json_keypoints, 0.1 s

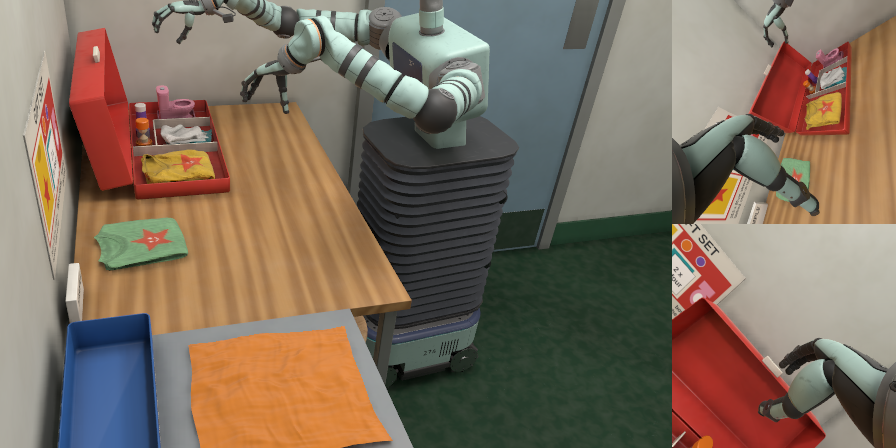R 738 -190 1133, 50 -4 -86, 87 0 50, 50, tips 13 8 105, 18 71 105, 3 71 105. L 586 225 1101, 11 0 -99, -70 71 -8, 81, tips 12 11 103, 18 -89 104, 4 -89 106. Base. Camera 948 1534 1671, -33 -77 -55, -94 35 7
{"right": {"points": [677.9, -184.9, 1236.3, 707.6, -190.0, 1115.0, 768.3, -189.7, 1150.1], "thumb": [12.7, 8.2, 104.7], "index": [17.7, 70.8, 105.4], "middle": [3.4, 71.0, 105.3]}, "left": {"points": [573.1, 225.8, 1220.5, 550.4, 261.0, 1097.3, 621.1, 189.8, 1105.0], "thumb": [12.3, 10.5, 103.2], "index": [17.5, -89.0, 104.3], "middle": [3.6, -88.9, 105.6]}, "base": [0.0, 0.0, 0.000]}

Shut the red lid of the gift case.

{"right": {"points": [670.3, -213.5, 1235.7, 699.6, -219.7, 1114.3, 760.5, -221.5, 1149.4], "thumb": [12.8, 7.8, 104.7], "index": [17.6, 71.3, 105.4], "middle": [3.4, 71.5, 105.3]}, "left": {"points": [573.0, 225.2, 1221.0, 550.3, 260.4, 1097.9, 621.0, 189.3, 1105.6], "thumb": [12.4, 10.0, 103.7], "index": [17.9, -88.4, 104.6], "middle": [3.6, -88.9, 105.5]}, "base": [0.9, 5.3, 0.029]}
